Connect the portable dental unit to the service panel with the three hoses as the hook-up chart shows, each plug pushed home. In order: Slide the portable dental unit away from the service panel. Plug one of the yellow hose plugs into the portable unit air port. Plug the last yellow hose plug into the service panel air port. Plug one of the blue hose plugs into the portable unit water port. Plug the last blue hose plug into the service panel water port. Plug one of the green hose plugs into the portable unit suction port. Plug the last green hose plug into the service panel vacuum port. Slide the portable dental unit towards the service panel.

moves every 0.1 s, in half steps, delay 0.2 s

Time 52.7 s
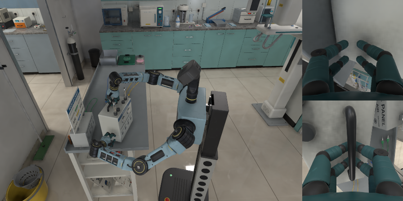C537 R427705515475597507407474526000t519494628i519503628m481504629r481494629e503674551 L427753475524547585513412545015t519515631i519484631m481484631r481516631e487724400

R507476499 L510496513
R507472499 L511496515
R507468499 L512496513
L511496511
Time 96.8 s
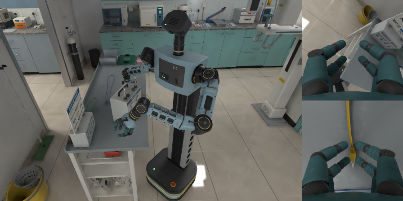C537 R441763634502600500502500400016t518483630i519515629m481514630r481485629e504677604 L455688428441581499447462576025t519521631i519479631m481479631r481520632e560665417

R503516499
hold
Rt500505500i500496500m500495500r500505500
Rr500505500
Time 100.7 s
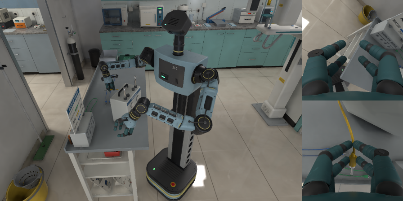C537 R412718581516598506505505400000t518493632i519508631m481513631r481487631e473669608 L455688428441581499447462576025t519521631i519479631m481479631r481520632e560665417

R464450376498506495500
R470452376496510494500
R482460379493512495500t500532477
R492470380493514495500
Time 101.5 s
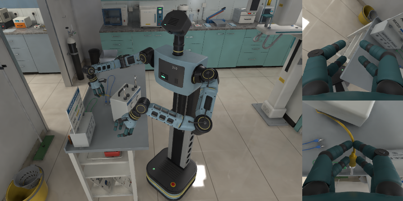C537 R402706541523597505498506400000t519493632i519508631m481513631r481487631e444662591 L455688428441581499447462576025t519521631i519479631m481479631r481520632e560665417

R535568387511496500500
R535584398512492503500
R528600414510488506500
R519612430506484511500
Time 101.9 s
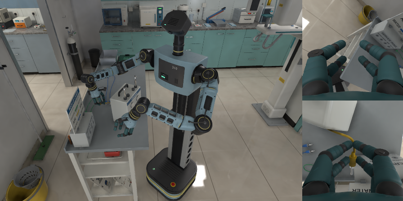C537 R406713522526596509497510401000t519493631i519508631m481513631r481487631e440669576 L455688428441581499447462576025t519521631i519479631m481479631r481520632e560665417

R508622447500484515500
R502628462490484520500
R496622477480484524500
R496610488474486528500
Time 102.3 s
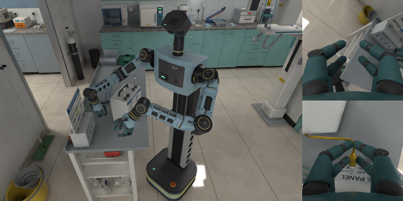C537 R409731510521596516504515401000t519493631i519508631m481513631r481487631e441675564 L455688428441581499447462576025t519521631i519479631m481479631r481520632e560665417

R496584499475490524500
R499556504479494520500
R500530504
Rt500531478
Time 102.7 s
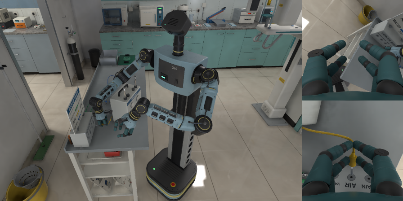C537 R408750506508600506511505401000t518494631i519507631m481513631r481487631e445680565 L455688428441581499447462576025t519521631i519479631m481479631r481520632e560665416

R502504501497500503500
R502500501
R502498501497500501500
hold
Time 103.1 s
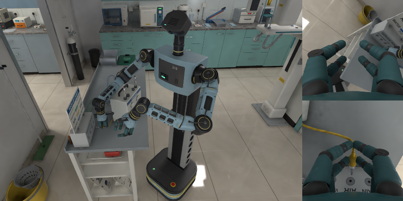C537 R408754506503600501512500401000t519494631i519507631m481513631r481487631e447680568 L455688428441581499447462576025t519521631i519479631m481479631r481520632e560665417

hold
R504498501
R499498502
R490498503502500501500
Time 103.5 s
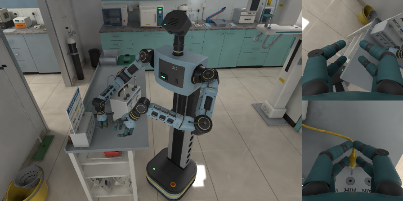C537 R407754506503600500512499401000t519494631i519507631m481513631r481487631e447680569 L455688428441581499447462576025t519521631i519479631m481479631r481520632e560665417

R481498503
R478500502
R478500502
R480498501
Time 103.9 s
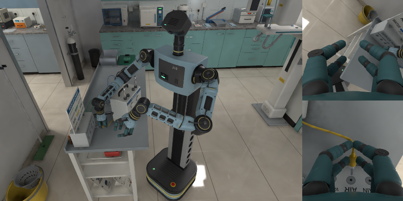C537 R406754506502600500512500401000t519494631i519507631m481513631r481487631e446680568 L455688428441581499447462576025t519521631i519479631m481479631r481520632e560665417

R480496501
R483498500
R486498498
R489498500
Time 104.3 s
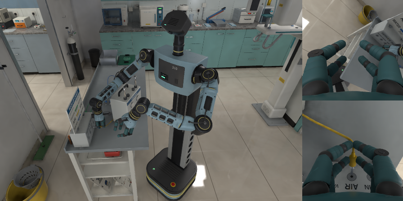C537 R402754506503600500512500401000t519494631i519507631m481513631r481487631e445680566 L455688428441581499447462576025t519521631i519479631m481479631r481520632e560665417

R494498500
hold
hold
hold
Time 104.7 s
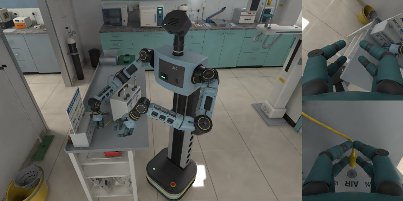C537 R400754506503600500512500401000t519494631i519507631m481513631r481487631e445679564 L455688428441581499447462576025t519521631i519479631m481479631r481520632e560665417

R496498500
R491498501
R483498500
R478498500
R474498500
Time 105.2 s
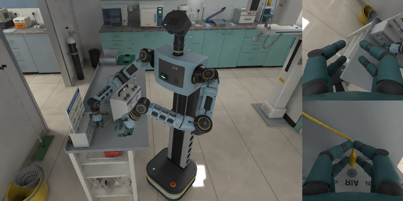C537 R398754506502600500512500401000t519494631i519507631m481513631r481487631e444679563 L455688428441581499447462576025t519521631i519479631m481479631r481520632e560665417

R470498499
R474498500
R471498501
R470498501
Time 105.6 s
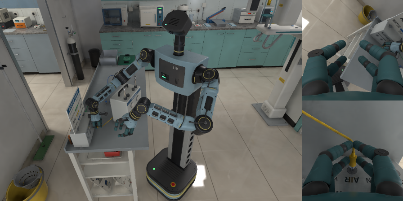C537 R396754506503600500513500401000t519494631i519507631m481513631r481487631e443679561 L455688428441581499447462576025t519521631i519479631m481479631r481520632e560665417

R474500500
hold
hold
hold
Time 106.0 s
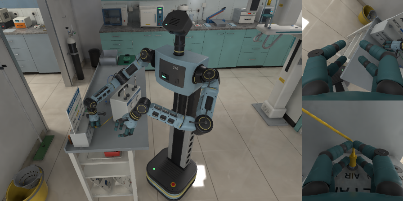C537 R393754506503600501513500401000t519494631i519507631m481513631r481488631e443678558 L455688428441581499447462576025t519521631i519479631m481479631r481520632e560665417

hold
R487500501499500502500
hold
hold
hold
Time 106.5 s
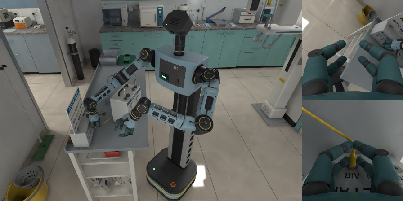C537 R393754506503600501513500401000t519494631i519507631m481513631r481488631e442678558 L456688428441581499447462576025t519521631i519479631m481479631r481520632e560665417

R493500501
R497500501t500530479i500459465m500458468r500541469
Rt500521486i500468477m500467479r500532479
R497500501t500502496i500492494m500488494r500511494
Rt500487500i500511500m500505500r500494500
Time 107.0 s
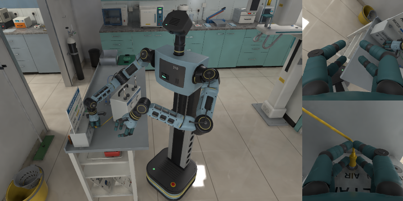C537 R393754506503600501513500401000t519494631i519507631m481513631r481487631e443678558 L455688428441581499447462576025t519521631i519479631m481479631r481520632e560665417

Rt500486500i500514500m500507500r500492500
Rt500486501i500516501m500508501r500492501
Rt500494501i500508501
Rt500499500i500502500m500502500r500498500
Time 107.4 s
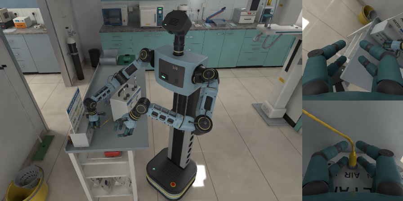C537 R392754506502600500513500401019t518482630i519516631m481518631r481482630e443678559 L455688428441581499447462576025t519521631i519479631m481479631r481520632e560665417

R506496502
Rm500499500r500501500
Rt500501500
hold
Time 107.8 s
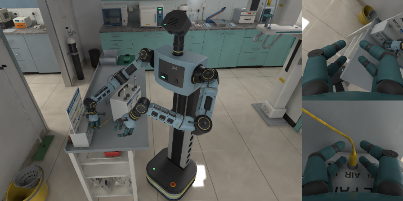C537 R393754506502600500513500401027t518479631i519521631m481521631r481479631e443678559 L455688428441581499447462576025t519521631i519479631m481479631r481520632e560665416

hold
hold
hold
hold
hold
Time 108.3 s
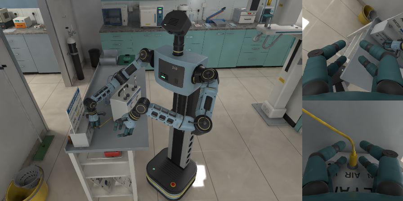C537 R392754506502600500513500401026t518479631i519521631m481521631r481479631e443678559 L455688428441581499447462576025t519521631i519479631m481479631r481520632e560665417

hold
R504496500
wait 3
R508488501 L509496493496500499500
R513476501 L516492483492498499500
R519458501503498497500 L528482464486496498500
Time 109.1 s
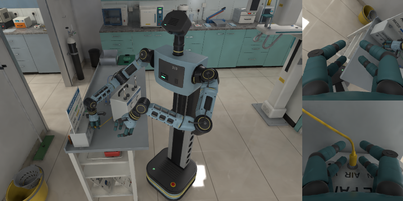C537 R393754506502600500513500401026t518479631i519521631m481521631r481479631e443678559 L455688428441581499447462576025t519521631i519479631m481479631r481520632e560665417

R525444503507496494500 L538476448478492496500
R530426506512488487500 L547474437474492494500
R529412509513478484500 L550476434473492493500
R521408513510468491500 L543482446477494493500
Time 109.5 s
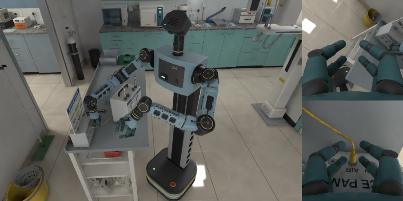C537 R396745506505600503515503401026t518479631i519521631m481521631r481479631e442676563 L460685420443581488444472578025t519521631i519479631m481479631r481520632e564663414

R511412515502462505500 L533488461483496495500
R498422514491460529500 L521494480
R487428516481460548500
R481422516476460555500
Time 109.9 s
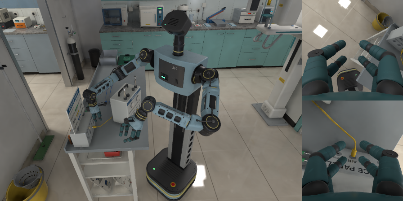C537 R398733508505600507531506405026t518479631i519521631m481521631r481479631e439673566 L465683413446581478441481578025t519521631i519479631m481479631r481520632e567660412

R481410514478460554500
R485400511485462542500
R488402508494466532500
R491420507498474521500
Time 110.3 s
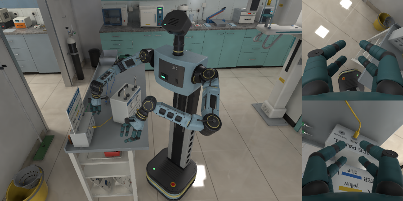C537 R394717511472596491552508415026t518479631i519521631m481521631r481479631e440661585 L466682413446581477441483579025t519521631i519479631m481479631r481520632e568660411

R494444504499482513500
R497470503
hold
R501494503
